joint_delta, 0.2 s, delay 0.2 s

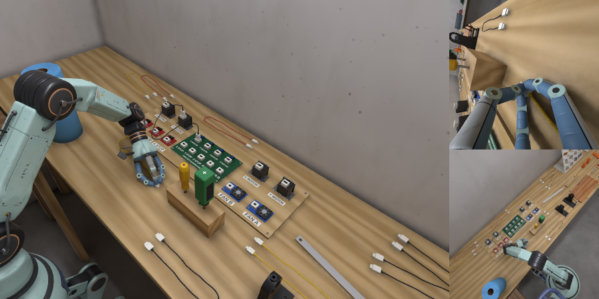R joints -17 30 98 -45 82 -33, 416 -43 874, -22 -77 -60, 17 58 -80, 4, tips 0 -5 145, 12 2 146, -13 2 145. Torso joints 153. Base. Camera 61 -661 1679, 55 48 -69, 68 -73 4

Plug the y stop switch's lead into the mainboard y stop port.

R500488499502508490499t500511493i476493486m522493488 B500500500
